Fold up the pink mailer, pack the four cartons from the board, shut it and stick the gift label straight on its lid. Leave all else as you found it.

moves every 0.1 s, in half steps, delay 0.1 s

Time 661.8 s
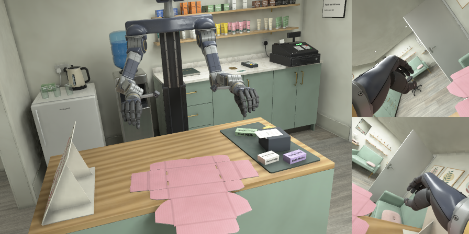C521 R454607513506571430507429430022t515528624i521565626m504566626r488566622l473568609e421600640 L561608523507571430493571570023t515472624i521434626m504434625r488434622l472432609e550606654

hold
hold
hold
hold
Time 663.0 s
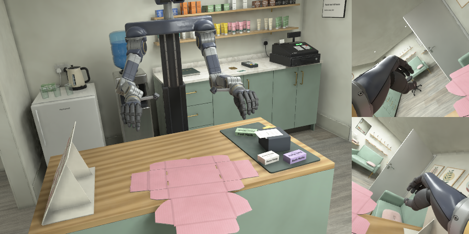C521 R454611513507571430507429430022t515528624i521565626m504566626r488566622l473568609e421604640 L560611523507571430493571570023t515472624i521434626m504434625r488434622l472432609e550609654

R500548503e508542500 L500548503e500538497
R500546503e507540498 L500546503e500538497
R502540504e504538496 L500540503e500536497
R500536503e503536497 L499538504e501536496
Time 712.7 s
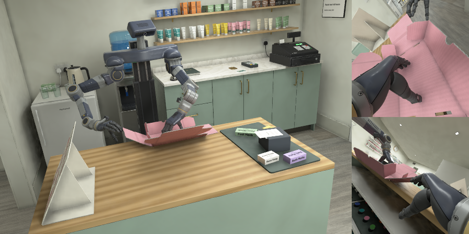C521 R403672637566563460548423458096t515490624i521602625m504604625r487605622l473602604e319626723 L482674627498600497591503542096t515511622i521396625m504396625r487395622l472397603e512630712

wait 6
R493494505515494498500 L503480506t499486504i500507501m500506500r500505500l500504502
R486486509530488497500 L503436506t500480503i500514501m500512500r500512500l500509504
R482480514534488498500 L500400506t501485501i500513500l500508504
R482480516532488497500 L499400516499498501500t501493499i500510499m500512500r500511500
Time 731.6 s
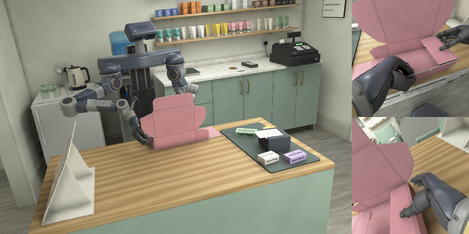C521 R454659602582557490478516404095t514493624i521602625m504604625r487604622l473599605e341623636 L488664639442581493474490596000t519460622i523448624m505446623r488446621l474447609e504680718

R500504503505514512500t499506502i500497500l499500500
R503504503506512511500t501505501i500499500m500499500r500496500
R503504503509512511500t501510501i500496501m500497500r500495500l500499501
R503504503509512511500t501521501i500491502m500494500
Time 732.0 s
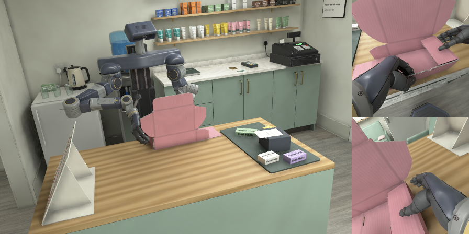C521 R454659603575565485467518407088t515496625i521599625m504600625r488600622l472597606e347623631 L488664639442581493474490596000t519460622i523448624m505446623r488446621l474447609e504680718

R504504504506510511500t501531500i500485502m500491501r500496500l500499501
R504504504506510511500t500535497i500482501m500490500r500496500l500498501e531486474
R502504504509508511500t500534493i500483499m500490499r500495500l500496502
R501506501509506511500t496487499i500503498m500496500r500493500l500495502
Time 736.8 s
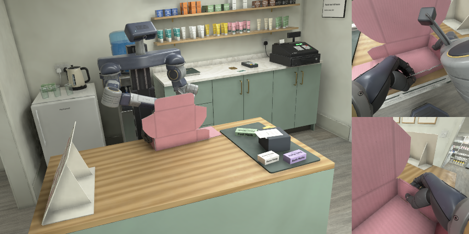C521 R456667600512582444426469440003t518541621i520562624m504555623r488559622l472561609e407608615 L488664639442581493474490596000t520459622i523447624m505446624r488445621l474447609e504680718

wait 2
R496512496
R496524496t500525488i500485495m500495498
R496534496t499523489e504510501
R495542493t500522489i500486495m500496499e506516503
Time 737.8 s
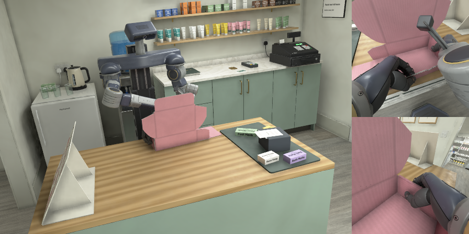C521 R456669600511582444427469440000t524545619i520564625m504557623r488559622l472561609e408609615 L488664639442581492474491596000t520459622i523447624m505445624r488445621l474447609e504680718

Rt495514494i500488496m500497499
Rt494508497i500491497m500498499
R495528490t495504499i500494499m500499500
Rt498502500i500498500
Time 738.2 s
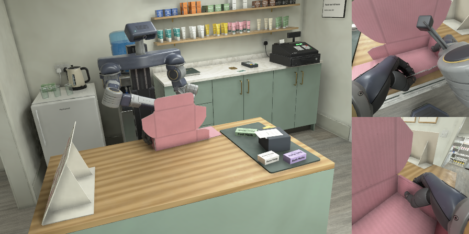C521 R456670600511583445427469440001t524545620i521564624m504557623r488559622l472561609e407609615 L488664639442581492474491596000t520459622i523447624m505446624r488445621l474447609e504680718

Rt500500499i500501500m500501500r500501500l500501500
Rt500499499i500502500m500502500r500503500l500503500
Rt500499499i500503500m500504500r500504500l501504500
Rm500503500
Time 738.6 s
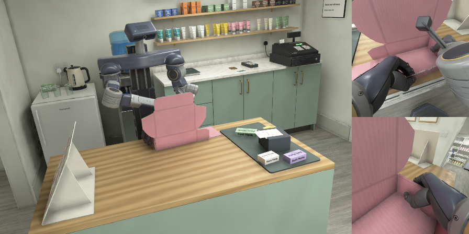C521 R456670600510584446427470439005t525542620i521565625m504558623r488561622l470562609e407609615 L488664639442581492474490596000t520459622i523447624m505446624r488445621l474447609e504680718

Rt498496500i500503500m500505500r500504500l501505500
Rt494489503i500501500m500506501r500506500l501506500
Rt491485504m500506501l502505500
Rl502503500
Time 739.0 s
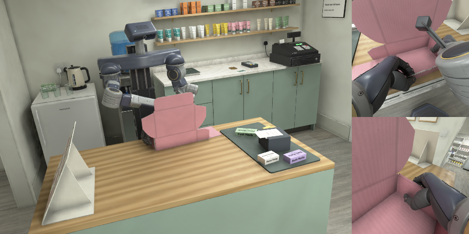C521 R456671600509584447426470440016t521535621i521568625m504564624r488566622l470568609e407609615 L488664639442581493474490596000t520459622i523447624m505446624r488445621l474447609e504680718

R500518492t496493502i500501500m500504501r500502500l502503500
R501496496
R503474500t499496501i500503501m500504501r500504500l501504500e501478499
R503460503495496493500t499497500e491466498
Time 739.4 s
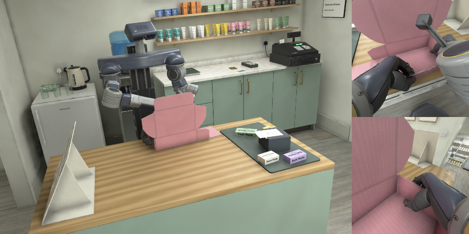C521 R456669600510584446426470440029t516525624i521569625m504569625r488569622l472572609e407609615 L488664639442581493474490596000t520459622i523447624m505446623r488445621l474447609e504680718

R502456507507492495500i500502500
R497466506517490496500
R494476500525488496500
R496480499531486496500
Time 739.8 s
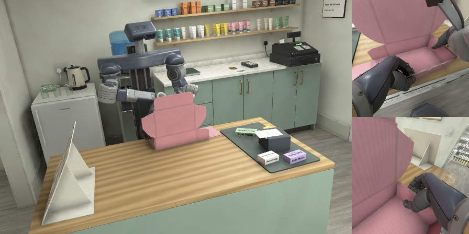C521 R456661601515588454429478433034t515522624i521571625m504571625r488572622l472574609e403602614 L488664639442581493474490596000t520459622i523447624m505446623r488446621l474447609e504680718

R496480499531486496500e442476499
R497480500530486497500e443478500
R496480502531486496500e444486503
R496482499531486496500
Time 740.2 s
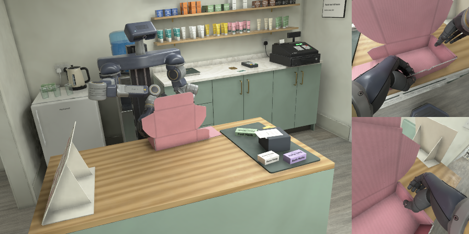C521 R455657601521595478436497423034t515522624i521571625m504571625r488572622l472574609e390597614 L488664639442581493474490596000t520459622i523447624m505446623r488446621l474447609e504680718

R494482497530486497500
R484486497521490498500
R476490494510494498500
R484496497
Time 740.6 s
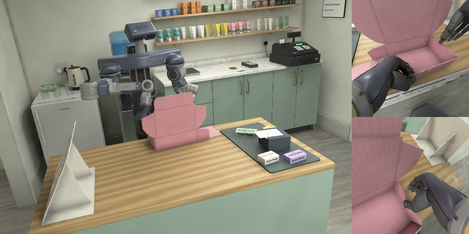C521 R452654601525597498443513419034t515522624i521571625m504571625r488572622l472574609e380597615 L488664639442581493474490596000t520459622i523447624m505446623r488446621l474447609e504680718

hold
R501500501501500501500
hold
hold
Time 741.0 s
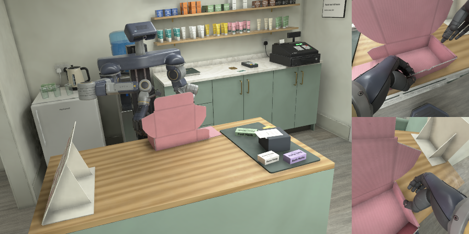C521 R451654601525597500444514418034t515522624i521571625m504571625r488572622l472574609e377597615 L488664639442581493474490596000t520459622i523447624m505446623r488446621l474447609e504680718

R499512499
R497524497
R497526500e496510499
R500528503500498500500e503508500
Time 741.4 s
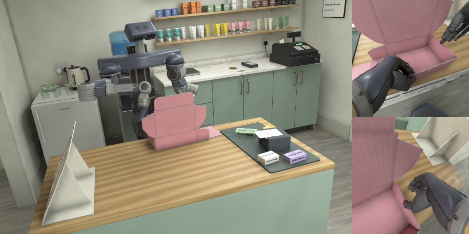C521 R450656600525597499444514418035t515521624i521571625m504571625r488572622l472574609e376598615 L488664639442581493474490596000t520459622i523447624m505446624r488446621l474447609e504680718

R500528503
R500528503 L502510504503500500500
hold
Rt498503501
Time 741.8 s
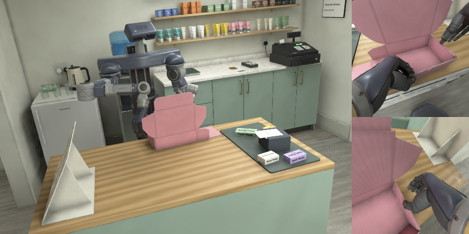C521 R450656600527596500445516418036t516520624i521571625m504571625r488572622l472574609e375598616 L488664639442581493474491596000t520459622i523447624m505446624r488445621l473447609e504680718

Rt497503501
Rt497504501
R502522504
R503502506t497504501
R503478508498500509500t497504500
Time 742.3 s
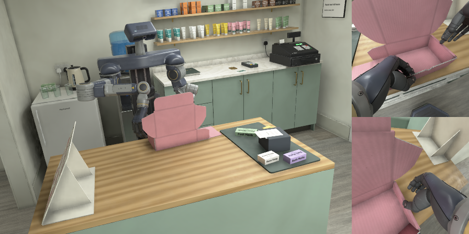C521 R450656600527596501445516418035t516521625i521571625m504571625r488572622l472574609e374598616 L488664639442581493474491596000t520459622i523447624m505446624r488445621l473447609e504680718

R508468518495496517500t496503500e535464497
R513468530496492526500t500499500e558444498
R515476540497490533500t501498500e571438502
R513482539497482533500t502496500i500502501m500503500r500502500l500502500e566442508
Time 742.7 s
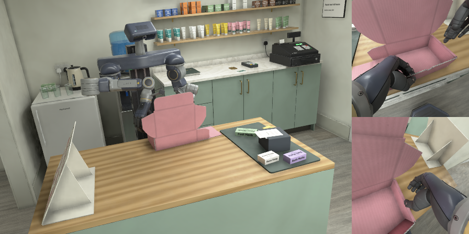C521 R451651605513599500447507416032t513524625i521571625m504571625r488572622l472574609e382591615 L488664639442581493474490596000t520459622i523447624m505446624r488446621l473447609e504680718

R508490524498450520500t501488499i500511500m500511500r500510500l500510500e506460511
R503498508499418507500t501481500i500519500m500518500r500515500l500518499e441480512
R499500501500402500500t500478500i500522500m500520500r500518501l500520497e405496516
R499500501500398500500i500515500m500515500r500516500
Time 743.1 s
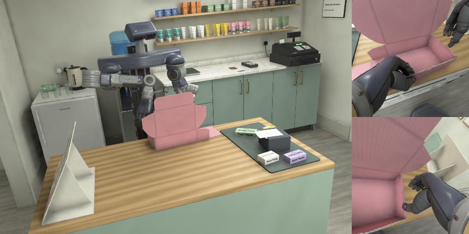C521 R452649609500600500488500401061t515509625i521585626m504585626r488584622l472589609e384582617 L488664639442581493474490596000t520459622i523447624m505446624r488446621l473447609e504680718

R500498503500398500500e382552520
R501498501501400499500r500504499
R500498500500408497500
R500498500500416497500e434536529
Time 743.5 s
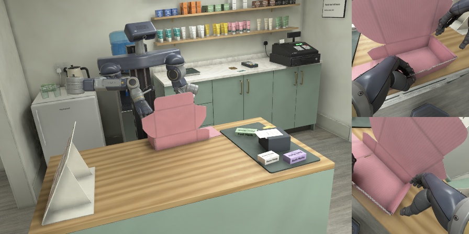C521 R452649609499600500560501420083t514498625i521596626m504596626r488597622l472597606e360590622 L488664639442581493474490596000t520459622i523447624m505446624r488446621l473447609e504680718

R501498499500420497500
R503498500500422497500
R503498500501422499500
R501498499500418500500e516586488
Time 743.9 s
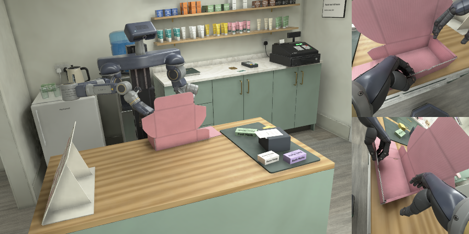C521 R452649609499600500595501469083t514498625i521596626m504596626r488596622l472597606e350599626 L488664639442581493474490596000t520459622i523447624m505446624r488446621l473447609e504680718

R501500501500414500500
R500502503499436499500
R501500501499472499500
R501498501
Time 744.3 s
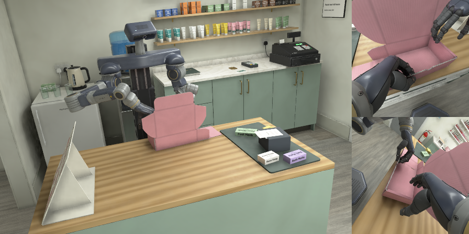C521 R452649609500600500598500520083t514498625i521596626m504596626r488596622l472597606e355613623 L488664639442581493474490596000t520459622i523447624m505446624r488446621l473447609e503679719

hold
hold
L500510503
L501510501 B499500500
L501510499 B497500500
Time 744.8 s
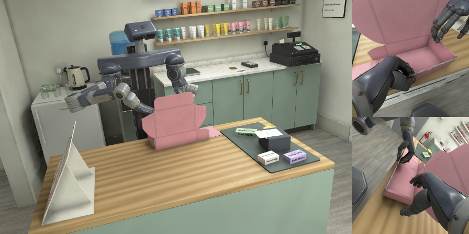C521 R452649609500600500598500520083t514498625i521596626m504596626r488596622l472597606e355613623 L488664639442581493474490596000t520459622i523447624m505446623r488446621l473447609e504679719

L504510496 B496500500
L504510496 B495500499
L504510493 B494501499
L505510488 B493501499
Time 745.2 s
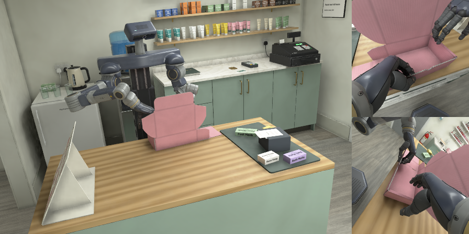C521 R451649610500600500598500520083t514498625i521596626m504596626r488596622l472597606e355613625 L488664639442581493474490596000t520459622i523447624m505446623r488446621l473447609e505679719

L506512487 B491500499
L508510485 B490500499
L506510484503498500500 B490501500
L506512481 B489501500
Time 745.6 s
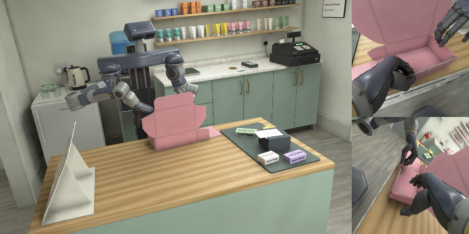C521 R450649614500600500598500520083t514498625i521596626m504596626r488596622l472597606e354613629 L488664639442581493474490596000t520459622i523447624m505446623r488446621l473447609e507678720

L509512481 B488501499
L510510480 B487501498
L510510477 B486500499
L510512477 B485500499
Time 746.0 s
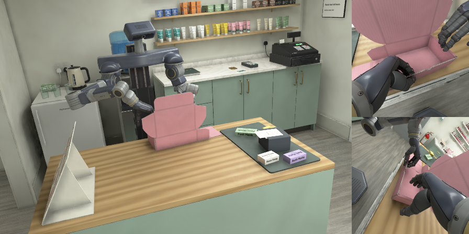C521 R448649619500600500598500520083t514498625i521596626m504596626r488596622l472597606e352613634 L488664639442581493475490596000t520459622i523447624m505446623r488446621l473447609e511677722

L509510475501498499500 B485501499
L510510474 B484501499
L510512474503498500500 B484501499
L510512474 B484501498
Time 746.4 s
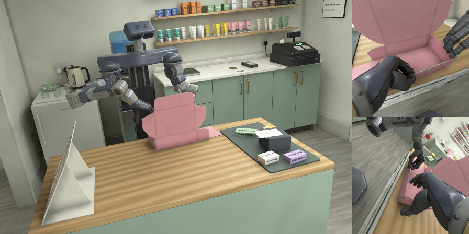C521 R446649626500600500598500519083t514498625i521596626m504596626r488596622l472597606e350613641 L488664639442581493474490596000t520459622i523447624m505446623r488446621l473447609e513675724

L511512473 B484501498
L511512473 B483501499
L511512473e516492485 B483501499
L511512473e516492485 B483501498
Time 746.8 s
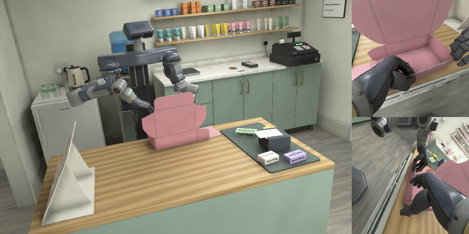C521 R444649633500600500598500519083t514498625i521596626m504596626r488596622l472597606e348613648 L488664639442581493474490596000t520459622i523447624m505446623r488446621l473447609e515672727

L511512473503498500500e513490485 B484501498
L510512474 B484501499
L510512474 B484501499
L510512474501498499500 B484501499
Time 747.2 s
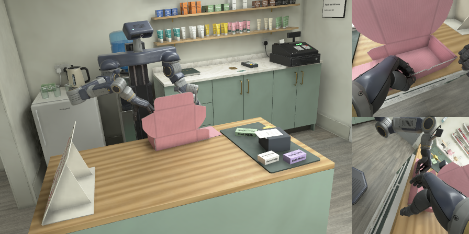C521 R442649640500600500598500518083t514498625i521596626m504596626r488596622l472597606e346613656 L488664639442581493474490596000t520459622i523447624m505446623r488446621l473447609e517669729

L510512477 B485501499
L510512477 B486501499
L510512480503498500500 B486500499
L510512480 B487500499
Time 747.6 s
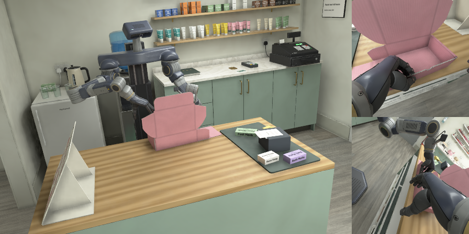C521 R440649647500600500598500518083t514498625i521596626m504596626r488596622l472597606e344613662 L488664639442581493474490596000t520459622i523447624m505446624r488446621l473447609e518667731

L509512481 B488501499
L508512483 B488501499
L508512485 B489501499
L508512488 B491500499
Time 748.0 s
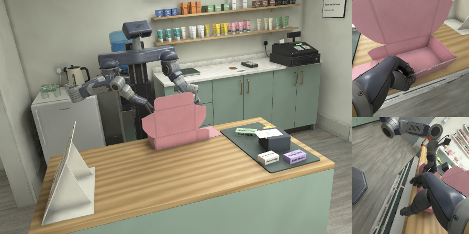C521 R439649652500600500598500518083t514498625i521596626m504596626r488596622l472597606e342613668 L488664639442581493474490596000t520459622i523447624m505446624r488446621l473447609e517665733

L507512490 B492500499
L505512491 B492500499
L504512493 B493501499
L503512494 B495501500
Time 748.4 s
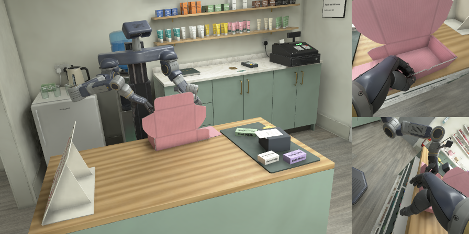C521 R437649655500600500598500517083t514498625i521596626m504596626r488596622l472597606e341613672 L488664639442581493474490596000t520459622i523447624m505446624r488446621l473447609e517663734

L503512497 B496500500
hold
hold
L500512503
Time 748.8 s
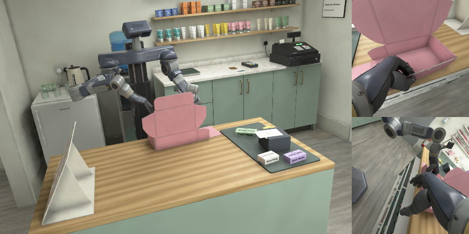C521 R437649657500600500598500517083t514498625i521596626m504596626r488596622l472597606e341613674 L488664639442581493474490596000t520459622i523447624m505446624r488446621l473447609e517662735

hold
hold
hold
R531502472 L498498517500502500500
R562504440 L496496531500506500500
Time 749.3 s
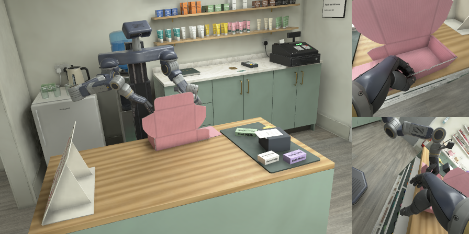C521 R437649657500600500598500517083t514498625i521596626m504596626r488596622l472597606e341613674 L488664639442581493474490596000t520459622i523447624m505446624r488446621l473447609e517662734

R574504430e583490462 L496498537500506500500
R573504431499502499500e582490469 L495498541500506500500t501475487i497514493m500506497
R570502434e589492473 L492498544500508500500t500480491i497512495m500504498r500502499l499500500
R570502434e594494480 L494498540500508500500
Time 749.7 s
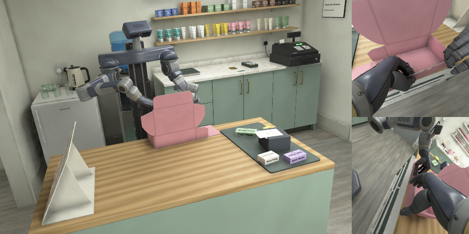C521 R452650642500600500599500517083t515498625i521596626m504596626r488596622l472597606e357612666 L487664646442581495478491597000t519459622i523447624m505446624r488446621l473447609e516665739

R570504431499500499500e601496486 L496500526
R567504434e602492495 Lt501477490i498515494m500507498l500501500
R542502460499502499500
hold
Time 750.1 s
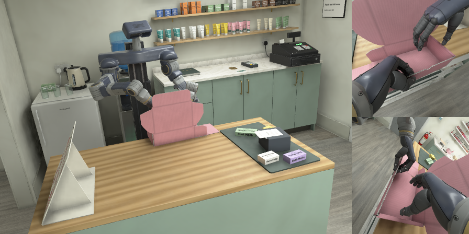C521 R467651627501600501599499517083t515498625i521596626m504596626r488596622l472597606e379610663 L486664651442581496481491598000t519459622i522446625m504446624r487447620l473448609e515667742

Lt500476489r500500501l500501500
Lt501472485i496516492m501507496
Lt500476488i496514493m501506496
Lr500502499l500501500
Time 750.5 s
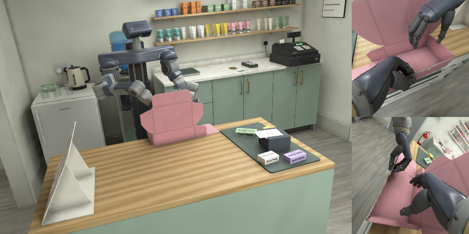C521 R469651626501600500599499516083t515498625i521596626m504596626r488596622l472597606e382610663 L486664651442581497481491598000t519459623i522447625m504447625r487447621l473449609e515667742

R499500501 Lt502473486i500517492m500507496r501503499
R497500503 Lt503470483i501519491m500508496
Lt504466480i499521490m500509496r501503499
Lt501471485i495515493m500507497r500502499
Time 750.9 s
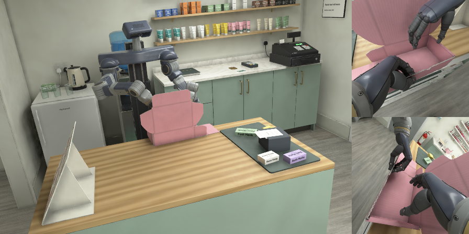C521 R469651626501600500599499516083t515498625i521596626m504596626r488596622l472597606e381610663 L487664651442581497481491598000t520460623i525447625m504447624r488447621l473450609e515667742

Lt500474487m500506497r500501500
Lt501471484i497517492m500507496r500502499
R499516501500498500500 Lt501469483
R500544500500496500500 Lt500473486i495515493m501506497
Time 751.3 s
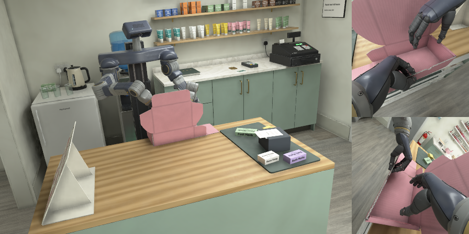C521 R469651626501600500599499516083t515498625i521596626m504596626r488596622l472597606e381610663 L487664651442581497481491598000t520460623i524447625m504447624r488448621l473450609e515667742

R500566500500496500500 Lt501486495i503509497m501503499r500501500
R500572500500496500500 Lt501500500i506501500m500501500
R500566500500496500500e510530507 Lt501502500i506498500m500499500r500498500l500498500
R500556500e512522505 L499500501t500503500i503497500m500497500r500497500l500496500
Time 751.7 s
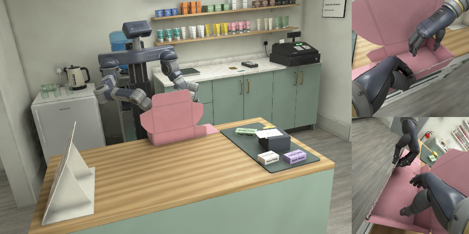C521 R469664625501600500598499519083t515498625i521596626m504596626r488596622l472597606e383617664 L487664651442581497482491598000t519460623i520447625m504447624r488447621l473450609e515667742

R499546501499498499500 Lt500500499i501499500m500499500r500499500l500498500
R497538503 Lt500501500i501499500m500498500r500498500l500498500
R499526501 L499498501t499506500i500493500m500493500r500491500l500491500
R496524502t500504501i500499500m500499500 Lt497507501i500492500m500492501
